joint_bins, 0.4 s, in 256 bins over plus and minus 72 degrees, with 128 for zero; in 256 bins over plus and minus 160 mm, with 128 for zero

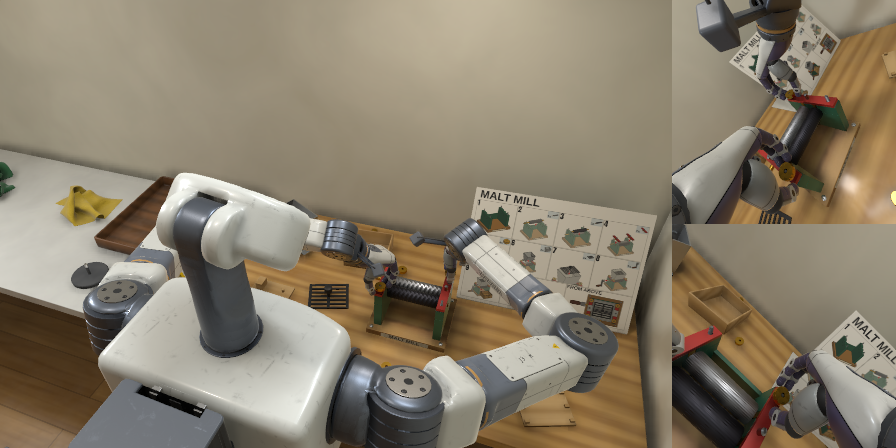R joints 72 42 -80 90 53 -58 42, 653 -186 874, -1 0 -100, 98 20 -1, 30, tips 15 24 124, 23 69 125, 6 70 125, -10 41 66, -22 39 59. L joints 78 22 -93 100 47 -63 59, 549 -39 875, 0 0 -100, -87 49 0, 30, tips 15 -24 124, 24 -69 125, 6 -69 126, -10 -40 66, -22 -40 59. Torso joints 670. Base. Camera -289 -301 1780, 71 31 -63, 38 -92 -3

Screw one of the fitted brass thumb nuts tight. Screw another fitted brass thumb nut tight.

128 127 132 109 183 136 32 79 128 128 128 128 128 128 128 128 128 128 127 129 128 128 128 122 113 134 121 116 85 179 80 128 128 128 128 128 128 128 128 128 128 128 128 128 128 128 128 128 128 128
